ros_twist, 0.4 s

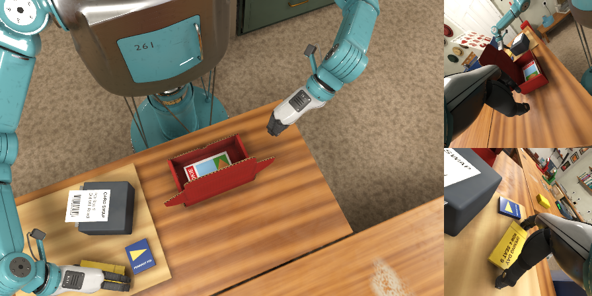R 574 -335 17, 0 0 -100, 50 87 0, 96, tips 15 -23 118, 21 116 118, 4 117 119. L 413 201 131, 2 -9 -100, -26 96 -9, 18, tips 15 -24 124, 15 -70 125, 6 -44 74. Base. Camera 705 -64 930, -34 13 -93, 37 93 -1

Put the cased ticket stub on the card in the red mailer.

right_twist: {linear: {x: 0.000, y: 0.000, z: 0.000}, angular: {x: 0.00, y: 0.00, z: 0.00}}
right_gripper: {position: 0.096}
right_thumb: {thumb_x: 0.000, thumb_y: 0.012, thumb_z: 0.005}
right_index: {index_x: 0.000, index_y: -0.017, index_z: 0.009}
right_middle: {middle_x: 0.001, middle_y: -0.019, middle_z: 0.010}
left_twist: {linear: {x: 0.000, y: 0.000, z: 0.000}, angular: {x: 0.00, y: 0.00, z: 0.00}}
left_gripper: {position: 0.018}
left_thumb: {thumb_x: 0.000, thumb_y: 0.000, thumb_z: 0.000}
left_index: {index_x: 0.000, index_y: 0.000, index_z: 0.000}
left_middle: {middle_x: 0.000, middle_y: 0.000, middle_z: 0.000}
cmd_vel: {linear: {x: 0.000, y: 0.000}, angular: {z: 0.000}}
